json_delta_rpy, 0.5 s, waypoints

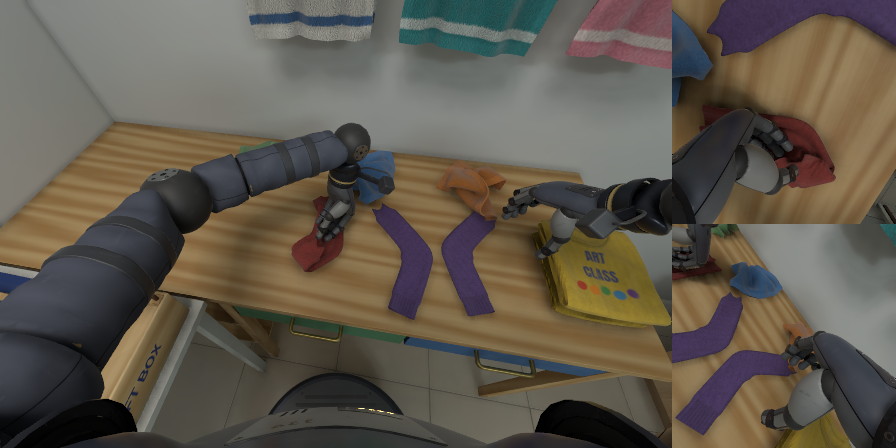R 396 -335 953, 0 0 -100, 97 26 0, 72, tips 15 3 125, 21 90 125, 4 90 125, -12 91 122, -27 93 108. L 477 28 822, -55 58 -60, -42 43 80, 18, tips 15 -30 124, 21 -63 126, 4 -64 125, -13 -64 122, -27 -66 110. Base. Head 0 54. Camera 123 0 1357, 58 0 -81, 0 -100 0

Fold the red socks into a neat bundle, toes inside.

{"right": {"position": {"x": 0.0, "y": 0.2, "z": 0.0}, "grip": 0.75, "thumb": {"thumb_x": 0.0, "thumb_y": -0.1, "thumb_z": 0.0}, "index": {"index_x": 0.0, "index_y": 0.2, "index_z": 0.0}, "middle": {"middle_x": 0.0, "middle_y": 0.2, "middle_z": 0.0}, "ring": {"ring_x": 0.0, "ring_y": 0.2, "ring_z": 0.0}, "little": {"little_x": 0.1, "little_y": 0.1, "little_z": 0.0}}, "left": {"position": {"x": 55.2, "y": -12.4, "z": 45.2}, "rotation": {"roll": -20.8, "pitch": -18.5, "yaw": 14.4}, "thumb": {"thumb_x": 0.0, "thumb_y": -0.1, "thumb_z": 0.0}, "index": {"index_x": 0.0, "index_y": 0.1, "index_z": 0.1}, "middle": {"middle_x": 0.0, "middle_y": 0.1, "middle_z": 0.0}, "ring": {"ring_x": -0.1, "ring_y": -0.2, "ring_z": 0.1}, "little": {"little_x": -0.1, "little_y": -0.1, "little_z": 0.0}}}
